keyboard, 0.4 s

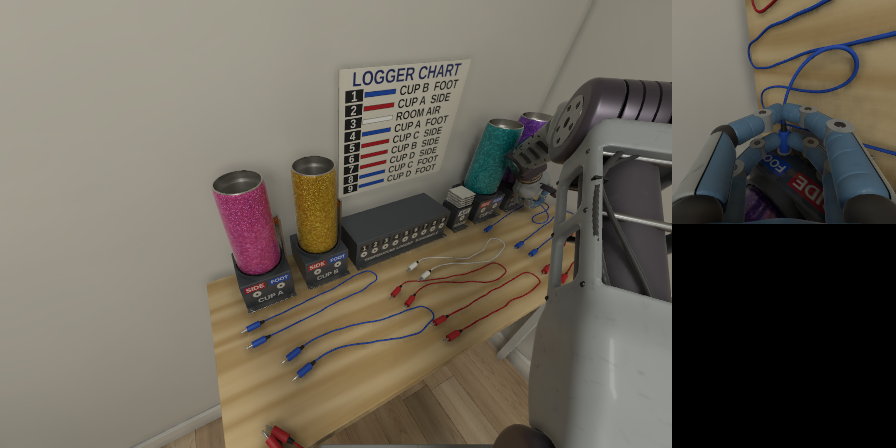R 656 469 701, 61 73 29, -66 68 -32, 0, tips 18 -6 144, 18 4 144, -18 10 146, -18 -11 146. Base. Head 0 39. Camera 515, 0 63 77, 100 0 0

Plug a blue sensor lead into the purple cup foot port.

> d4 s8 B 0 0 0.1
